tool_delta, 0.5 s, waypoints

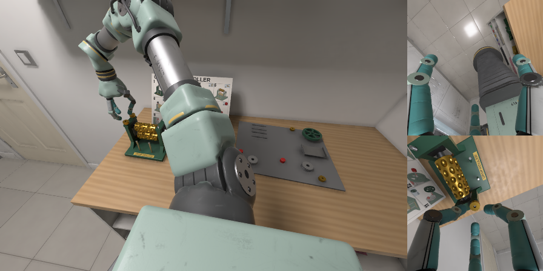R -339 376 552, 0 100 -1, -91 -1 -42, 38, tips 0 -27 146, 23 14 146, -23 13 146. L -422 147 -22, 0 100 0, 18 0 98, 142, tips 0 82 147, 71 -41 147, -71 -41 147. Base. Head -80 42. Camera 580, 0 67 74, 100 0 0

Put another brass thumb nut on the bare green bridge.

R500501500t500500500i500500500m500500500 L502500501 B491500500 E500500
